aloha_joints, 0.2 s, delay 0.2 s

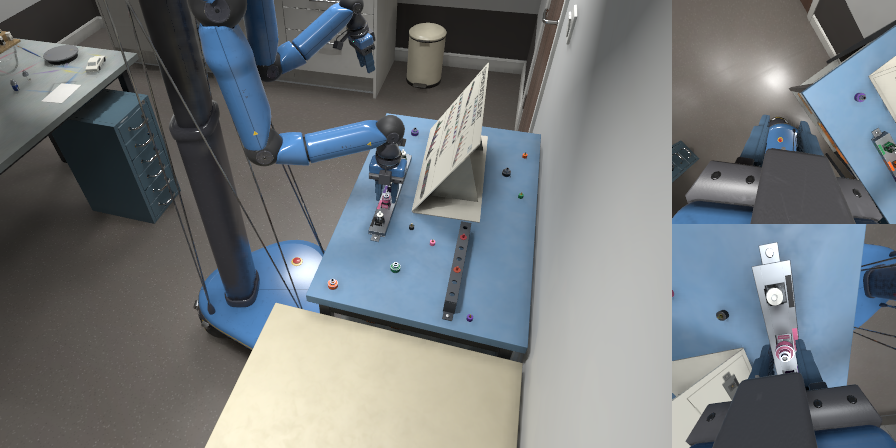R joints -11 0 97 0 -98 114, 431 -151 104, -1 0 -100, -97 24 1, 33. L joints 29 -8 127 0 -105 0, 377 378 229, 22 12 -97, 48 -88 0, 40. Torso joints 823. Base. Camera 370 -1219 1067, -6 70 -71, 100 4 -4
[0.501, -0.134, 2.215, 0.001, -1.831, -0.003, 0.43, -0.184, 0.004, 1.695, -0.003, -1.708, 1.993, 0.35, 0.823, 0.000, 0.000, 0.000]

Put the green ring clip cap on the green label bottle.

[0.499, -0.134, 2.215, 0.000, -1.831, -0.001, 0.43, -0.118, 0.001, 1.797, -0.008, -1.799, 1.790, 0.55, 0.823, 0.000, 0.000, 0.000]
